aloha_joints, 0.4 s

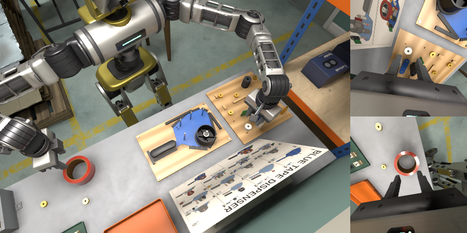R joints 113 103 -97 129 -84 105 -46, 264 -405 1005, 0 0 -100, -96 29 0, 44. L joints 84 37 -80 74 84 -95 128, 540 226 946, -1 0 -100, -100 -2 1, 39. Torso joints 405. Base. Camera 653 -209 1659, -38 26 -89, 61 79 -3
[1.463, 0.639, -1.400, 1.297, 1.464, -1.652, 2.234, 0.36, 1.965, 1.792, -1.693, 2.257, -1.470, 1.827, -0.795, 0.40, 0.405, 0.000, 0.000, 0.000]

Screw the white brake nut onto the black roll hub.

[1.433, 0.638, -1.404, 1.291, 1.446, -1.622, 2.262, 0.36, 1.965, 1.792, -1.694, 2.257, -1.471, 1.826, -0.795, 0.40, 0.405, 0.000, 0.000, 0.000]
